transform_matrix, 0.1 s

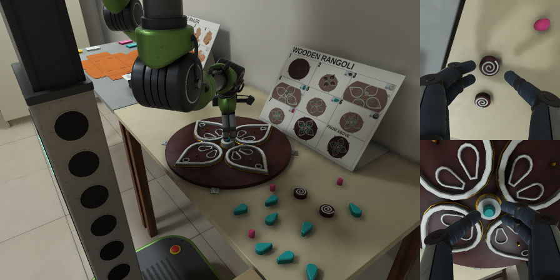R 345 -5 63, 0 -3 -100, -52 -86 2, 29, tips 0 -22 145, 12 24 147, -12 24 147. L 422 464 45, 0 0 -100, 36 -93 0, 42, tips 0 30 145, 12 -29 147, -12 -29 147. Base. Camera -180 -726 598, 45 72 -53, 83 -56 -5
right matrix: 0.856 -0.517 0.004 0.345 -0.517 -0.856 -0.026 -0.005 0.017 0.020 -1.000 0.063; gripper: 0.029; thumb: 0.000 -0.022 0.145; index: 0.012 0.024 0.147; middle: -0.012 0.024 0.147
left matrix: 0.932 0.363 -0.002 0.422 0.363 -0.932 -0.004 0.464 -0.004 0.003 -1.000 0.045; gripper: 0.042; thumb: 0.000 0.030 0.145; index: 0.012 -0.029 0.147; middle: -0.012 -0.029 0.147
base: 0.000 0.000 0.000

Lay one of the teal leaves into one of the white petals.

right matrix: 0.796 -0.605 0.000 0.355 -0.605 -0.796 -0.023 -0.062 0.014 0.018 -1.000 0.077; gripper: 0.026; index: 0.012 0.021 0.147; middle: -0.012 0.022 0.147
left matrix: 0.932 0.363 -0.002 0.422 0.363 -0.932 -0.004 0.464 -0.003 0.003 -1.000 0.045
